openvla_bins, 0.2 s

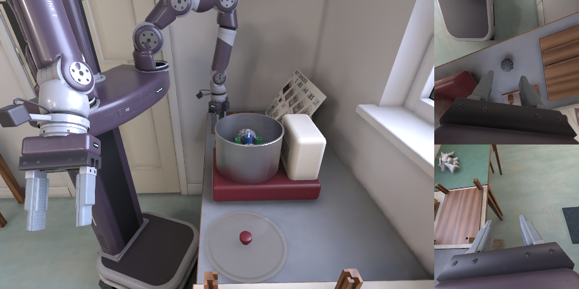R -228 109 357, 9 97 -21, -99 7 -8, 56. L 9 -92 1121, 2 85 53, 50 -47 73, 55. Base. Camera 628, -2 -85 -53

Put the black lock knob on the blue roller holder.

128 128 128 128 128 128 151 128 147 141 128 128 128 149 128 128 128
